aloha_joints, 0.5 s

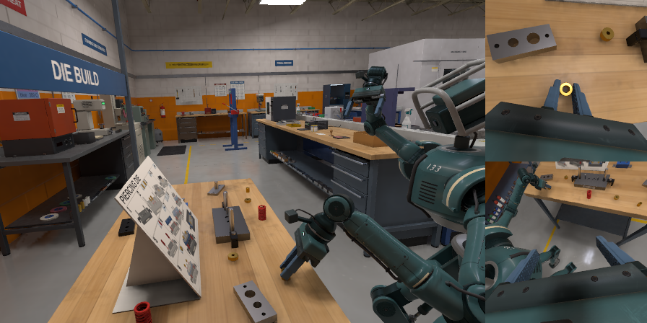R joints 128 55 -58 102 -50 99 18, 306 -175 369, 32 58 -75, 83 -55 -6, 110. L joints 42 55 -18 103 -131 92 28, 548 403 23, 58 9 -81, 16 -99 0, 23. Torso joints 268. Base. Camera 487 995 445, 26 -94 -23, -97 -26 -4
[0.729, 0.951, -0.312, 1.803, -2.292, 1.599, 0.495, 0.21, 2.233, 0.965, -1.006, 1.786, -0.867, 1.727, 0.316, 1.00, 0.268, 0.000, 0.000, 0.000]

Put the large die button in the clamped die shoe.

[0.910, 0.869, -0.384, 1.772, -2.264, 1.696, 0.438, 0.01, 2.234, 0.965, -1.006, 1.786, -0.866, 1.728, 0.316, 1.00, 0.268, 0.000, 0.000, 0.000]
